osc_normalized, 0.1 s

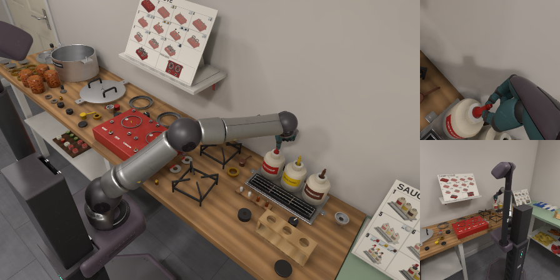R 682 -303 175, 6 0 -100, 96 26 5, 0, tips 15 37 124, 16 56 125, 7 45 63, -10 43 56, -22 42 50. Base. Camera -199 -621 942, 60 46 -65, 64 -77 5

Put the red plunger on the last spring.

[-0.001, 0.001, -0.020, 0.000, 0.000, 0.000, 0.99, 0.003, 0.020, -0.010, 0.004, -0.019, -0.013, 0.000, 0.000, 0.000, 0.000, 0.000, 0.000, 0.000, 0.000, 0.000, 0.000, 0.000, 0.000]
